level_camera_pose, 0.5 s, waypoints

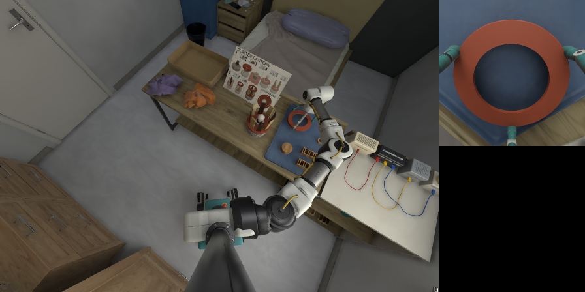R 564 1015 584, 1 100 1, -99 1 15, 157, tips 0 -86 201, 73 42 202, -73 43 202. Base. Camera 1833, -1 93 36, 100 1 0
R641754396501600501401501515157t500500500i500500500m500500500 B500500500

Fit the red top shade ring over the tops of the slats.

R637728396516595527402517499143t500528504i461477504m538478504 B500501500
